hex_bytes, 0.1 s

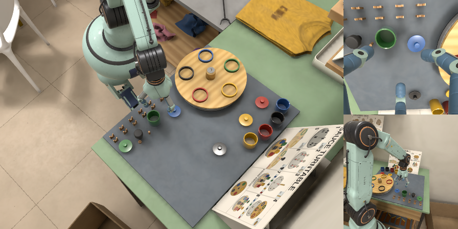R -107 1018 562, 1 100 0, 98 -1 21, 76, tips 0 -52 147, 37 21 147, -38 21 147. Base. Camera 1171, -6 89 45, 100 7 0

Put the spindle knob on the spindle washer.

7816D38568027F675C99A80082C8007E77EA8008187EB800800800800
